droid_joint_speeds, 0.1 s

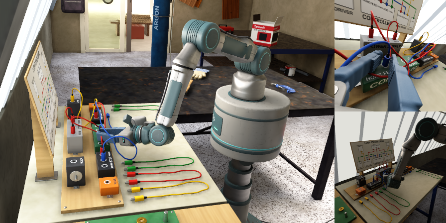R joints -38 65 94 71 -71 161, 683 223 70, 86 -47 -20, -48 -88 0, 20. Torso joints 250. Base. Camera 630 1396 655, -15 -91 -38, -99 13 7

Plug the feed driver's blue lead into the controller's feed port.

[-0.20, -0.27, 0.30, 0.18, -0.07, 0.01, 0.78, 0.000, 0.000, 0.000, 0.00]
